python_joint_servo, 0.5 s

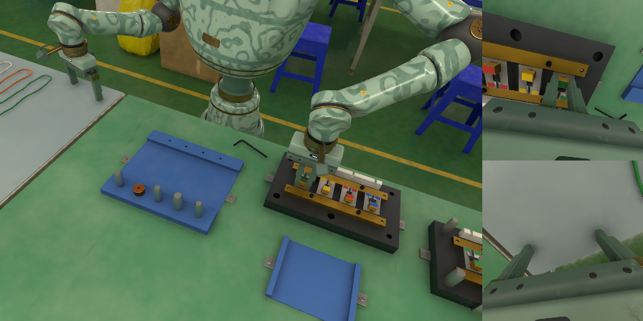R joints 6 -2 14 102 130 131 118, 359 -310 14, 0 0 -100, 0 -100 0, 110. L joints -10 75 -24 119 79 -79 76, 263 399 58, 0 0 -100, 28 -96 0, 17. Torso joints 432. Base. Camera 794 529 644, -59 -35 -73, -60 80 11
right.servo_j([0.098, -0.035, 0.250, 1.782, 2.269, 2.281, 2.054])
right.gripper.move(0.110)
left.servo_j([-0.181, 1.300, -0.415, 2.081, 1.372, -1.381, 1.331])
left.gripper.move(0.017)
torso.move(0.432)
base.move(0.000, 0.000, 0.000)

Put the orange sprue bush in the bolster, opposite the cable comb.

right.servo_j([0.098, -0.035, 0.251, 1.781, 2.269, 2.280, 2.054])
left.servo_j([-0.187, 1.324, -0.407, 2.098, 1.385, -1.376, 1.340])
left.gripper.move(0.036)
